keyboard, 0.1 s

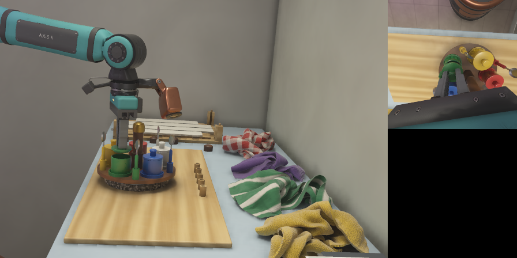R -160 296 1119, 0 100 0, -34 0 94, 17. Camera 428, 1 22 98, 100 -7 0

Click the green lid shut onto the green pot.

> x17
